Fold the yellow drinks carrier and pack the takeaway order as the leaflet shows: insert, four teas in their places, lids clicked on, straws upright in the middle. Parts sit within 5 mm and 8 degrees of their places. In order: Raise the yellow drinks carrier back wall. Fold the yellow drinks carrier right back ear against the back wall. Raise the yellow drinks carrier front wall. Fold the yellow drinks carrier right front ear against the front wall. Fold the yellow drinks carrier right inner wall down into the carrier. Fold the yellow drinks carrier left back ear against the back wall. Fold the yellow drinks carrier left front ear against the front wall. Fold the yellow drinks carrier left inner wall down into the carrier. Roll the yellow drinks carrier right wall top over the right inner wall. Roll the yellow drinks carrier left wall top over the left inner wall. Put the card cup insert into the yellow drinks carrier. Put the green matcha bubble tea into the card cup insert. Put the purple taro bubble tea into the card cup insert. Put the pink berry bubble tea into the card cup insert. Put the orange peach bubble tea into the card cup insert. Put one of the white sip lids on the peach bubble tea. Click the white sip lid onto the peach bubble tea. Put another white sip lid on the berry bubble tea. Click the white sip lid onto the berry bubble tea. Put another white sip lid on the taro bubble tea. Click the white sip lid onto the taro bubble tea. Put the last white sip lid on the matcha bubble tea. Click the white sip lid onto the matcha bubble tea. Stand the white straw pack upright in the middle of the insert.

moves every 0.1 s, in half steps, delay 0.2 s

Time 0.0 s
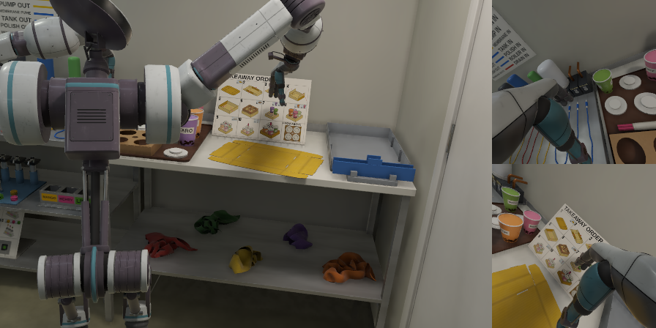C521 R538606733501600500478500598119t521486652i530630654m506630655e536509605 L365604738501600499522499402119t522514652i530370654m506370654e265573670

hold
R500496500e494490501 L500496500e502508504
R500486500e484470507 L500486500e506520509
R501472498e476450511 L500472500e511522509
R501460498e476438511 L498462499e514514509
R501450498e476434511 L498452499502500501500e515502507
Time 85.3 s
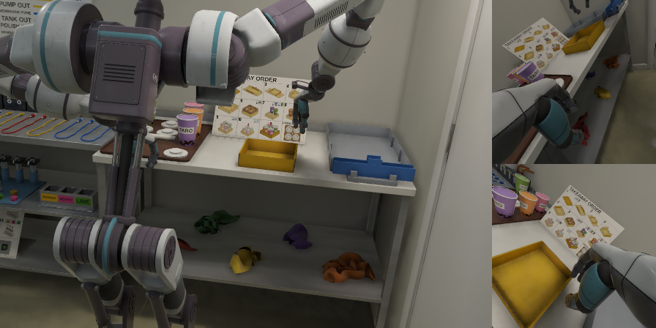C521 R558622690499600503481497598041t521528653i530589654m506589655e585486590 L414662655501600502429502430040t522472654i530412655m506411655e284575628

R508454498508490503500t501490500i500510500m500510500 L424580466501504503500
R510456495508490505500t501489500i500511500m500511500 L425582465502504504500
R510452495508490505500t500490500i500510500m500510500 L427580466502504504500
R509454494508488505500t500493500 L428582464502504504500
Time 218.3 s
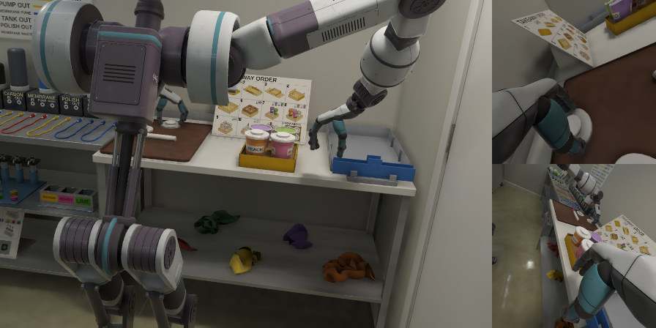C521 R576626638500600499426501568082t521507653i530609655m506609655e596495544 L423655790501600500402501479071t521489653i530400654m506395654e373580681

Lt500509500
Lt500504500m500497500
Lt500501500
hold
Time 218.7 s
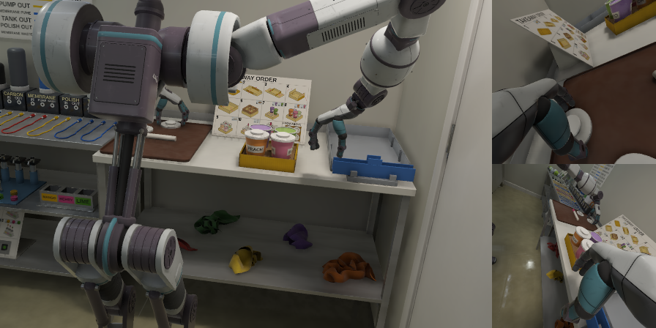C521 R576626639500600499426501568082t521507653i530609655m506609655e596495544 L423656790501600500402501479093t521499653i530385654m506385654e373580681

L497500505
L493502512501498498500
L494506510
L497514505
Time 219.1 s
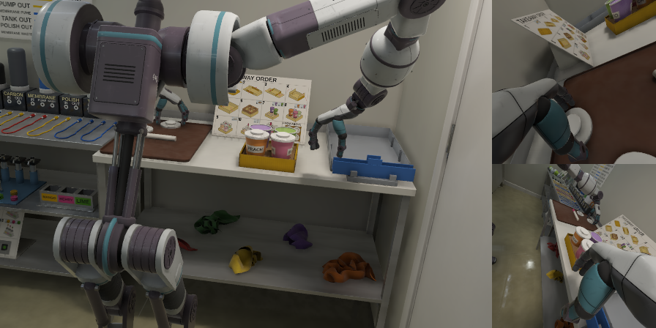C521 R576626638500600499426501568082t521507653i530609655m506609655e596495544 L422655791502600500402502478095t521500653i530385654m506385654e374580682

L500514500
L500512500
L498512499
Lt501499500
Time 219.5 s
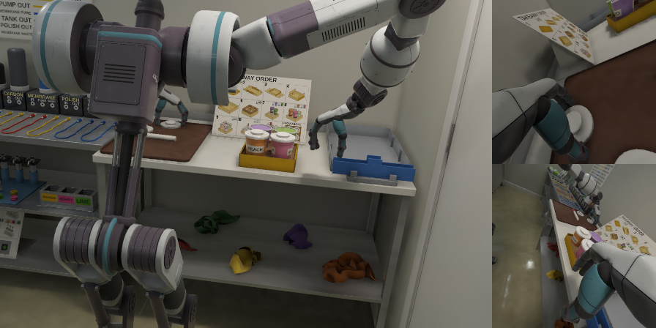C521 R577626638500600499426501568082t521507653i530609655m506609655e596494544 L422657791502600501403502478095t521500653i530385654m506385654e379579682

Lt501500500i500501500m500501500
Lt501496500i500505500m500504500
Lt501495500i500506500m500505500
Lt501494500i500506500m500506500
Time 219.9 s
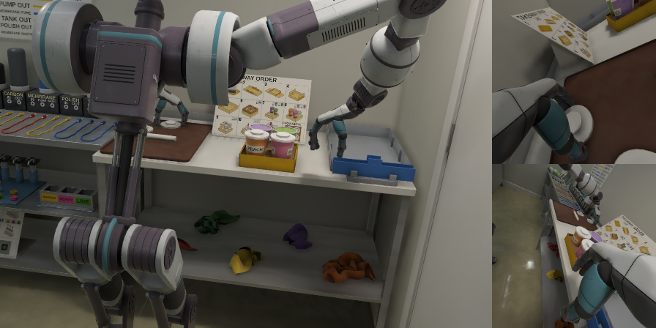C521 R576626638500600499426501568082t521507653i530609655m506609655e596495544 L422657791502600501403502478095t521501653i530385654m506385654e380578682

Lt501493500i500506500
Lt501492500i500501500
Lt501497501m500505501
Lm500505501
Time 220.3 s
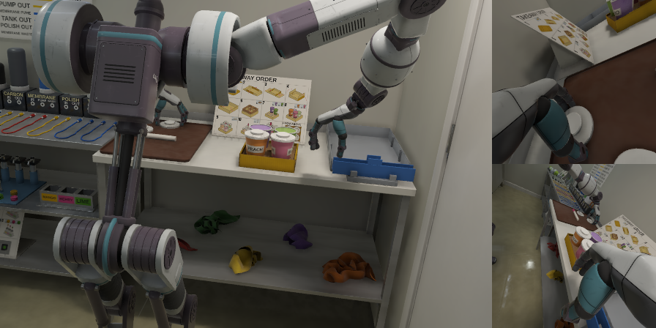C521 R576626638500600500426501568082t521507653i530609655m506609655e596495544 L422657791502600501403502478091t521500652i530391654m506387654e380578682

hold
Lm500505500
Lt500498500m500505500
hold
Lm500505500
hold
L497512501
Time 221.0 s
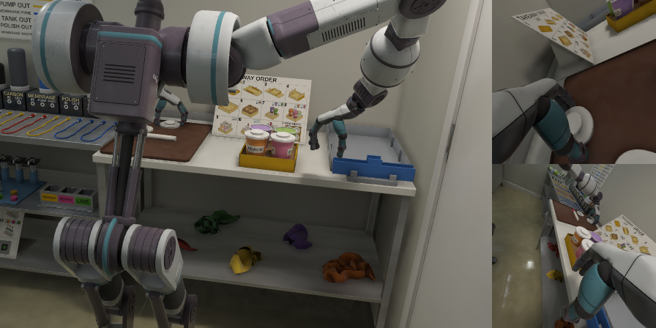C521 R576626638500600500426501568082t521507653i530609655m506609655e596495544 L422657792502600501403502478091t521502653i530391654m505390654e380578682

hold
Lm500505500
Lm500505500
hold
hold
